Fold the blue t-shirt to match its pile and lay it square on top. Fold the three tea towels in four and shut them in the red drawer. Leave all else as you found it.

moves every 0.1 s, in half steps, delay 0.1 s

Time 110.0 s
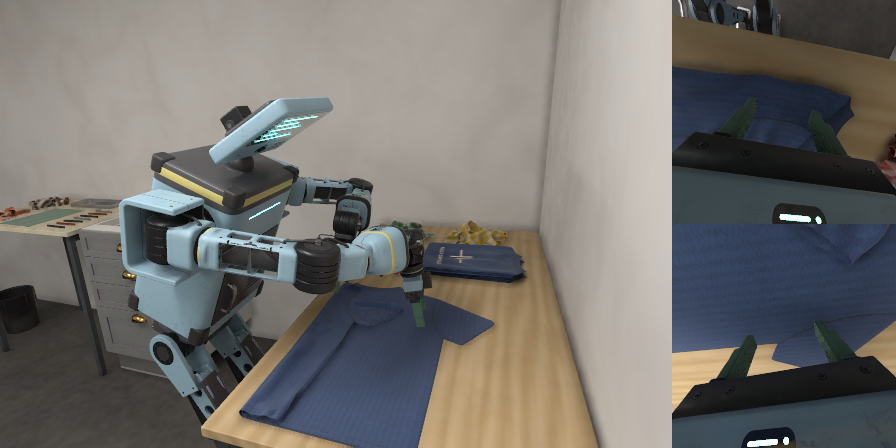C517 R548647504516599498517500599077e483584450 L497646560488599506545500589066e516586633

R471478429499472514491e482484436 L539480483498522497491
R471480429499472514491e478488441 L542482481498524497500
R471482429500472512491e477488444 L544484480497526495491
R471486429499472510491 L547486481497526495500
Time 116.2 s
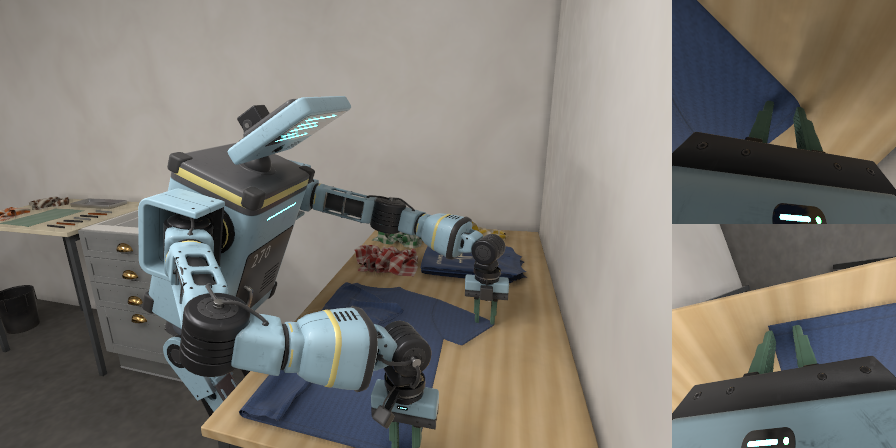C517 R523660408500600500406500533026e450585393 L596660516500600500594500467030e534589561

L500506500
hold
hold
R498506501500500500491 L498506501500500500491
R497506502 L494506501
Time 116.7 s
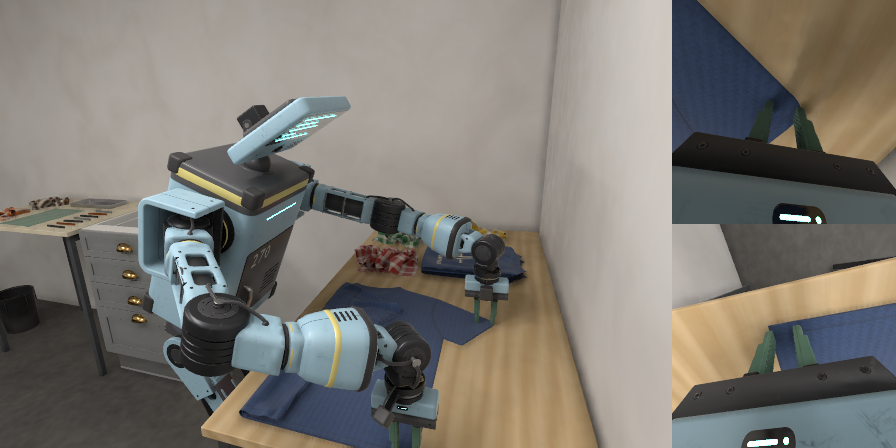C517 R523660408500600500406500533026e450585393 L596660516500600500594500467029e535589561

R494504501500500500491 L494506501500500500491
R494504501500500500492 L495506503
R494506501 L493506504500500500493
R494506501500500500497 L493506504
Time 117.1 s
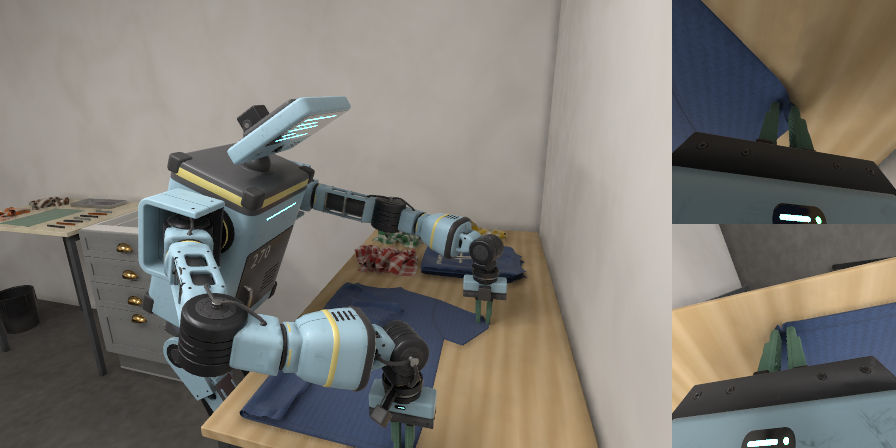C517 R522660408500600500406500533008e449585393 L594660517500600499594500467008e536590566

R494506501 L493506504500500500497
R494506501500498500497 L492506502
R494506501 L495506503
R496506500500500500500 L497506502
